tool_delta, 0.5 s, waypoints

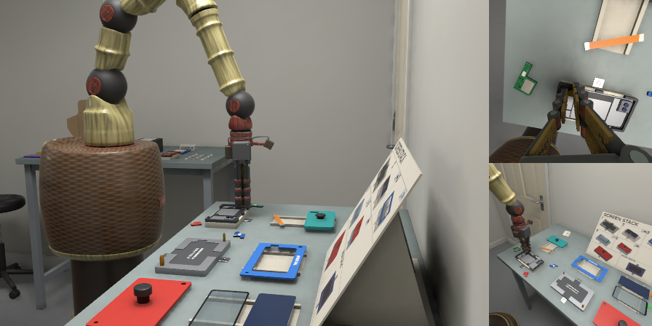R -10 347 1444, 1 100 0, 3 0 -100, 10. Camera 389, 0 16 99, 100 2 0

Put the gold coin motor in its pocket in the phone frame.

R500502501500500500498
